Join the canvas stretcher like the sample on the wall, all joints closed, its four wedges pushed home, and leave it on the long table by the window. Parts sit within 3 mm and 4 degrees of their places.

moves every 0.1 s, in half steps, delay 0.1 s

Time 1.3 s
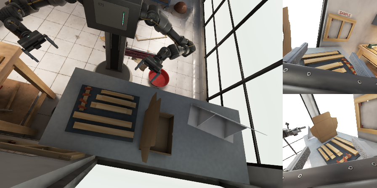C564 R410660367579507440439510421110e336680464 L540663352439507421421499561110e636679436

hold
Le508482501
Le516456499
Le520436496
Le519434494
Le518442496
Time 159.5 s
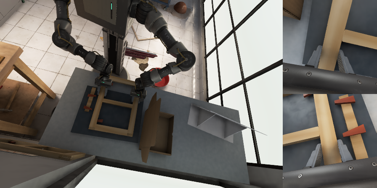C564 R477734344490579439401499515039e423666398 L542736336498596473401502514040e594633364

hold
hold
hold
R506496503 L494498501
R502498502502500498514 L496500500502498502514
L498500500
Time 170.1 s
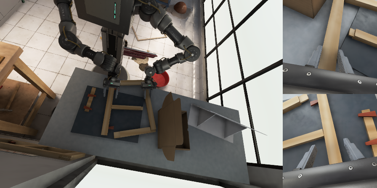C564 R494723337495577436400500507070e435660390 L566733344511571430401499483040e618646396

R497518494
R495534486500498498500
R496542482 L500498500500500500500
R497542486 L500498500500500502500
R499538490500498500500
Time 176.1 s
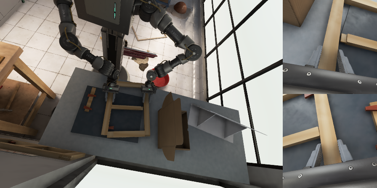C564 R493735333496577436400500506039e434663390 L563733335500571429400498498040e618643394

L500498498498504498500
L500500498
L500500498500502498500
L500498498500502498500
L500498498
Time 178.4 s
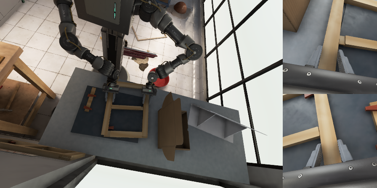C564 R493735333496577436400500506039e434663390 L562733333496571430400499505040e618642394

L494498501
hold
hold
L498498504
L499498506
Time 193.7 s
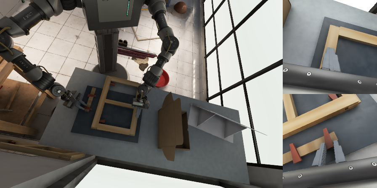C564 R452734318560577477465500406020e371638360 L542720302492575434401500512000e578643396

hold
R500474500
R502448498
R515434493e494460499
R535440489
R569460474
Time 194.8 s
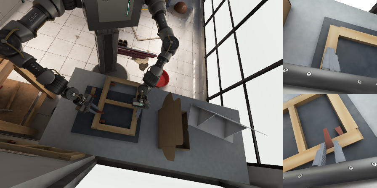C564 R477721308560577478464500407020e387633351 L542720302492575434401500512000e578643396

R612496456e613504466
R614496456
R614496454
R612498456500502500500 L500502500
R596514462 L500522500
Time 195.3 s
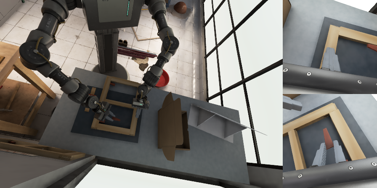C564 R505720297560577477464500407020e414635343 L542720302492575434401500512000e578643396

R575534472 L500542500
R544552484 L500550500
R521556492 L498540500
R508550495 L500530500
R508538495 L498522502
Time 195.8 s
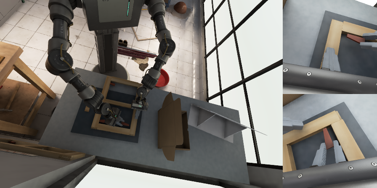C564 R518729292560577477464501407020e435644344 L542728302492575434401500512000e575648397

R507522493 L500522502
R501510490 L502524502
R499502492 L502524502
hold
hold
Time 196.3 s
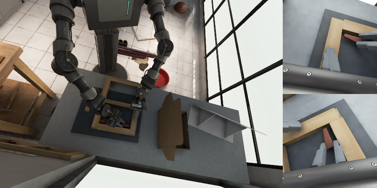C564 R519733291560576477463500407020e439648346 L542731302492574433401500512000e574651397

hold
hold
hold
R501504494
R503506492
R503506492
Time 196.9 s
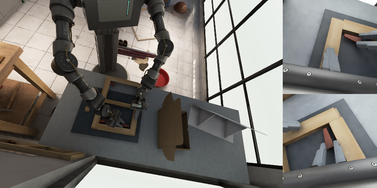C564 R519733290560576477463500407020e439649346 L542731302492573433401500512000e574651397

hold
hold
L502530500
L502536500
L502538500
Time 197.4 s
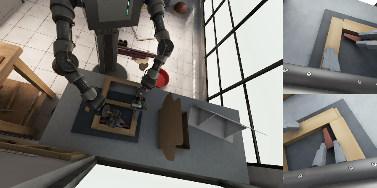C564 R519734290560576476463500407020e440649346 L542731302492573432401500512000e574651397

hold
hold
R507510493498500500500
R511512491494500499500
hold
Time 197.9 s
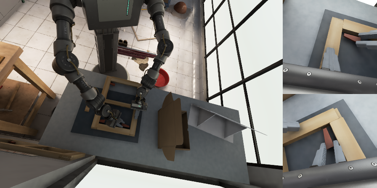C564 R519734290560576476463499407020e440649346 L542731302492573432401500512000e574652397

R505508492
hold
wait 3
R503508492
R503510490
hold
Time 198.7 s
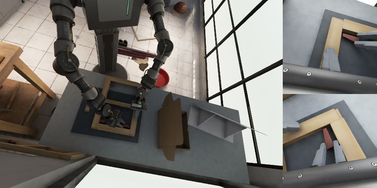C564 R520734290560575474463497407020e440650346 L542731302492573432401500512000e574652397

hold
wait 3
R505506492500498500500
R509506491
R513508491
R515508493
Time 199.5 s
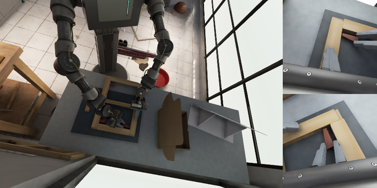C564 R521735289561575474464497407020e441651346 L542731302492573432401500512000e574652397

R515508491
R517506491
R519506492
R521506492
R523506492
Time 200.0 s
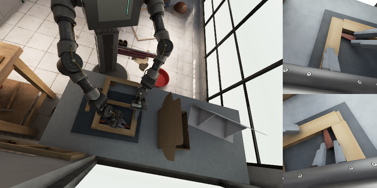C564 R523735289560576474464497407020e444651347 L542731302492573432401500512000e574652397

R523506492
R525506492
R525506492
R523506492
R519506494
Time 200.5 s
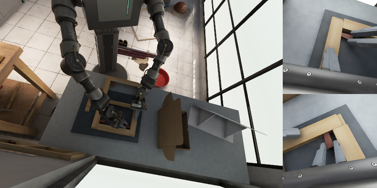C564 R525735288560576474464497407020e448652348 L542731302492573432401500512000e574652397

hold
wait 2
R508506495
R506506497500500498510
R506506497500500498508
hold
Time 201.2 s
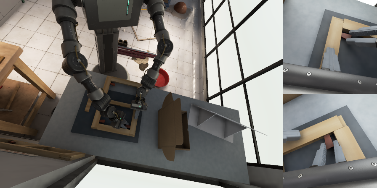C564 R527735288560576474464497407023e449652349 L542731302492573432401500512000e574652397

R501510494502500500500
R501504494502500500505 L504534502
R501482494 L504514504506502499500
R498454496 L505492508506504499500
R479430510500496500500 L505466512506508499500e526458498
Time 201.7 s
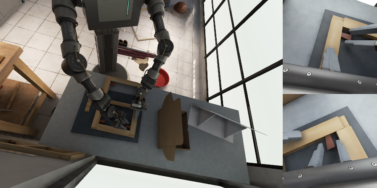C564 R527734288560575474464497407033e448651348 L542731302492573432401500512000e574651397

R459418531500492500500 L506442521504512498500
R431430550500488500500 L508438541502526498500
R414450565502486500500 L514452567504542496500
R404468570502484502500 L521462580504552496500
R404474570502482502500 L525466586506558497500
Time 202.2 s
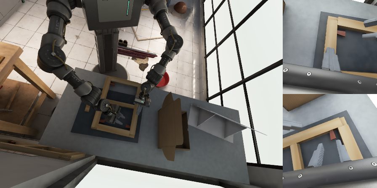C564 R515718296562575478470497405033e427636342 L543720309482576437404501529000e587640400

R402476570502482500500e389458512 L524468590506558499500
R399474572504482500500e390464521 L522468592504558498500
R397474573504482500500e391468527 L522470592504558496500
R399476574502482500500e393472533 L522472590504560496500
R399476572502482500500 L526472591504560496500
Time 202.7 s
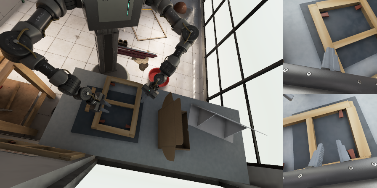C564 R492711313563576488483498401033e399626346 L549713331459579454428502569000e606628410

R402478570502482500500 L526472591504558498500
R402478570502482500500 L526472593506556497500
R408478568502484500500 L524470588506554497500
R423482554502488500500e423504552 L520472570504544496500
R444488539502490502500 L516478550502532498500
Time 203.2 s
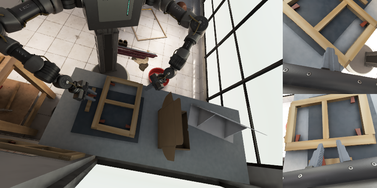C564 R469705329565576497497499400033e375621357 L555706352446581480466501594000e614617418

R470496519 L510488527502518500500
R491498507
hold
hold
hold
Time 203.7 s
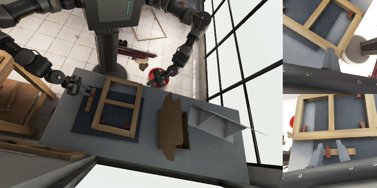C564 R461703335564577500501499400033e367622362 L557703358444582489481500598000e616613420

hold
hold
R498498502 L500500500
R497496506
R495496506
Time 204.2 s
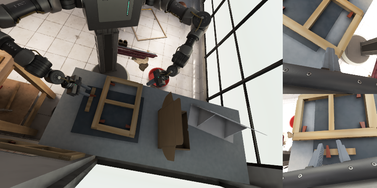C564 R461703335564577500501499400033e367622362 L557703358444582489481500598000e616613420

R498498504
hold
hold
L500500500
L500502500
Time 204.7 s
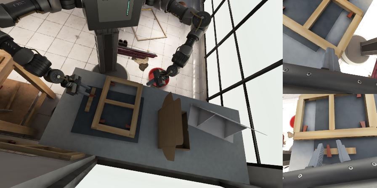C564 R461703335564577500501499400033e367622363 L557703358444582489481500598000e616613420

R500510502e500510500 L500510502e496504498
R500526502e500526500 L500526502e496520498
R500544500e500542500 L500542500e498540498
R500554498e502550498 L500554498e500552498
R500550498e502546498 L500550498e500548498
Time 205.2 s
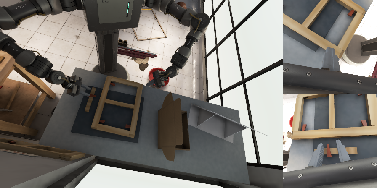C564 R461707336564577500501499400033e367626363 L557707359444582489481500598000e615617420

R500538500e500538500 L500540500e500538500
R500538502e500540500 L500538502e498538500
R500540502e498544502 L500540502e500542502
R500534500e498542502 L500534500e500538502
Le504522504
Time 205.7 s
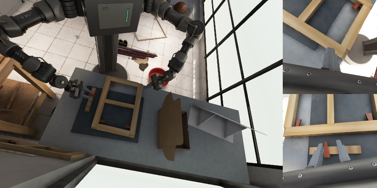C564 R461718335564577500501499400033e367637363 L557718359444582489481500598000e615628419

R500504500 L500504500
hold
hold
hold
hold
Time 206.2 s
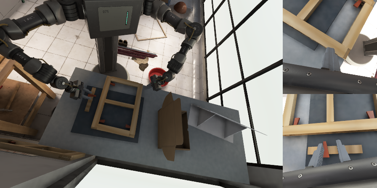C564 R461720335564577500501499400033e366640363 L557720359443582489481500598000e615630420

R483510513502496500500 L502500500
R464518527502494498500
R455522534502492498500
R459518531500494498500 L500498500500500498500
R476512518500496500500
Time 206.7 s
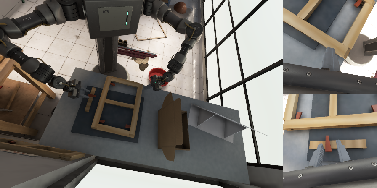C564 R455723339565576503505501400033e362641366 L557720358443582489481500598000e615630420

R491506507
hold
hold
hold
hold
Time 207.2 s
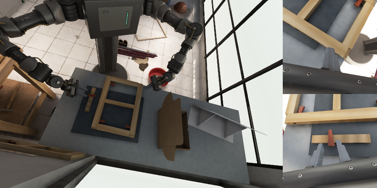C564 R452725341564576504506500400033e360642369 L558720358444582489481500598000e615630420

R506514501
R512530501
R514538501
R510534501
R508530501
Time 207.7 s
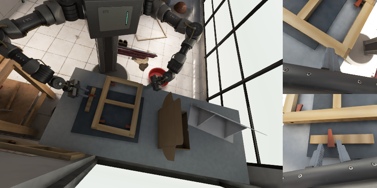C564 R454728342564576505506501400033e362644367 L557720358444582489481500598000e615630420

R504526502
R504516500 L500500502
hold
hold
R500500500498498500467
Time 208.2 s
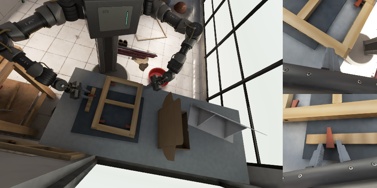C564 R455734342564576505506501400033e364646365 L557720358444582489481500598000e615630420

hold
R498500500500500500500
hold
hold
hold
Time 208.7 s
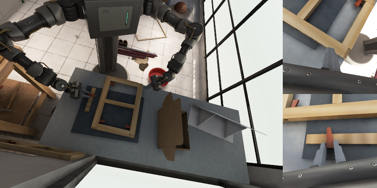C564 R455734342564576505507500400020e364646365 L557720358444582489481500598000e615630420

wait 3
R502500502
R502498500
R502498500
hold
hold
R500476500
R504450502e492472505 Le500502500
R516434505
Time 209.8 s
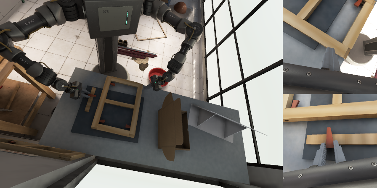C564 R455734342564576505507500400020e364646365 L557720358444582489481500598000e615630420

R531440511
R563460520
R592480526
R610494532
R615496534e594496440
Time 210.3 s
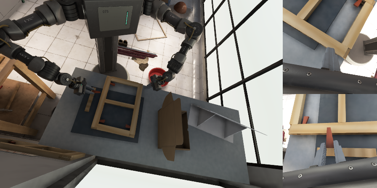C564 R466721345564576504507500400020e369641361 L557720359444582489481500598000e615630420

R615496534 L500500500
R613496536500502500500
R615498536
R613498534 L502502500
R613496534e617502466 L510514499
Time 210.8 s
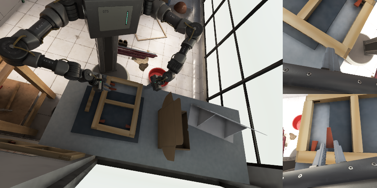C564 R494721353564577504506501400020e393641348 L557720358444582489481500598000e615630419

R611496534e621496474 L516528499e504528500
R611498534e622498481 L514542499e506544501
R608504531e619504488 L506548501
R584526525 L500546502
R553548517 L496540502
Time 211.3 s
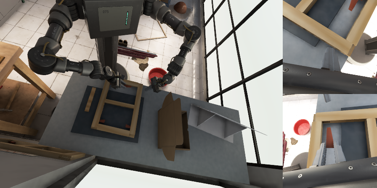C564 R521721361564577504506501400020e422641342 L560728358444582489481500598000e616637419

R525556508 L492530499
R514550501 L488524501
R510540501 L488512501
R510530503 L490506503
R506516503
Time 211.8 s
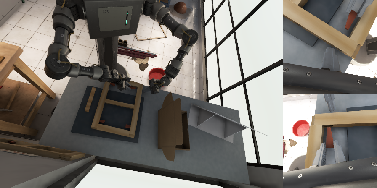C564 R530732363564576504506501400020e431651342 L558735358444582489481500598000e615642418

hold
L498498500
hold
hold
R502502500
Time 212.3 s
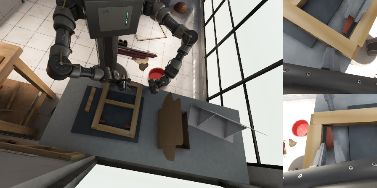C564 R530734364564576504506500400020e432653342 L557735359444582489481500598000e614642418

R506504499498502502500
R508506497
R510502497498500502500
R512500497
R514498497
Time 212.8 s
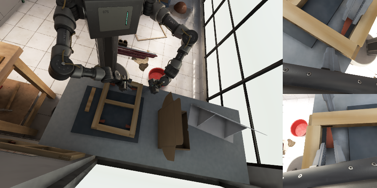C564 R532735363564577503505499400020e434653343 L557735359444582489481500598000e614642418

R512500497
R512500499
R514500499
R516500499
R518500498
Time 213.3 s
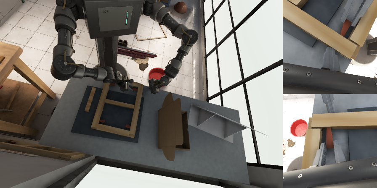C564 R534735363563578503506499400020e437653343 L558735358445583489480500598000e615642418

R520498498
R522498496
R522498498
R520498498
hold
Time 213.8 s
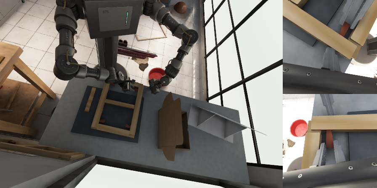C564 R537735362563578503506499400020e440653343 L558735358445583489480500598000e615642418

hold
hold
L488500503
L484500503
L480500504500502504500
R508498499 L478500504
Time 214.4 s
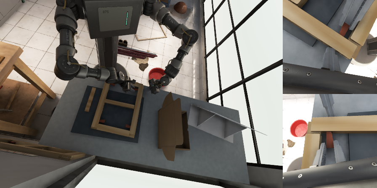C564 R538735362563578503506499400020e440653343 L558735358445583489480500598000e615642418

L478500504
L480500502
L482500502
hold
hold
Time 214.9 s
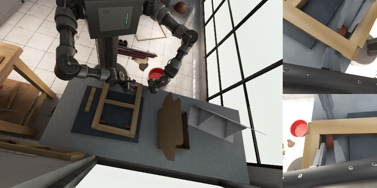C564 R538735362563578503506499400020e440653343 L556735359445583488480501598000e614642418

hold
R504498500
R502498500500500498510
R500498500500500498508
hold
hold
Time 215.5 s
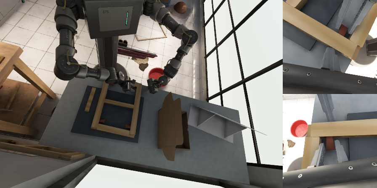C564 R538735362563578503506500400028e440653343 L555735359444582489481500598000e614642417

R500496500 L500496500
R500474500 L500476500
R498450498500502500500 L498452502
R495436486500506500500e490446495 L489438509500502500500
R489438469500514500472 L476438520500506502500
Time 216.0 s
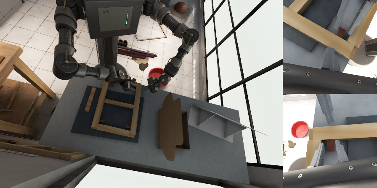C564 R538729362563577503505500400028e439650343 L554729359444582489481500598000e615640418

R478456432500528500500 L450456540500514504500
R466480403500540500500 L427476556499520506500
R460494380500546500500 L410490568501524506500
R457498376500548500500 L406492570501526506500
R455498376500550500500e472496498 L405494574501526506500
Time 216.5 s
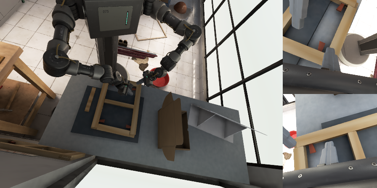C564 R531721342562577486478500403000e432643342 L539721371440580497495500600000e615634419

R456496378498550500500e482494498 L409496574499526508500
R456496380498550500500e490496497 L418502567499524508500
R454498378498550500500e494498497 L431512556499520506500e474514476
R454498378500550498500 L459528533500512502500e476516478
R454498378500550500500 L481536514e487522485
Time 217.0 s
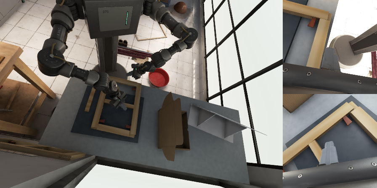C564 R522721315552577464443500418000e428642342 L521722385437577508513500599000e610636413

R454498378500550500500 L496528504
R454498382498550500500
R454498382498550500500
R454498386498548500500
R457504394500544500500
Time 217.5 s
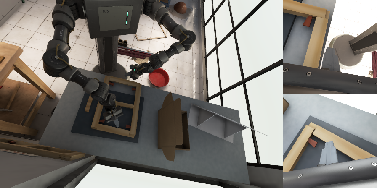C564 R509720283531577444413500451000e432643342 L519727387437577509515500599000e608640411

R464514409500538500500
R479528442500526500500
R490536473
R498528496
R500512500
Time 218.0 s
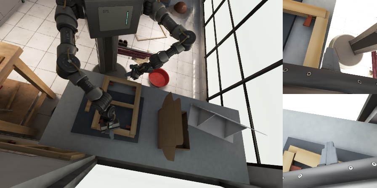C564 R503725267518577439404500472000e443649344 L519727387437577509515500599000e608640411

R500502502
hold
hold
hold
R502518502 L494518497
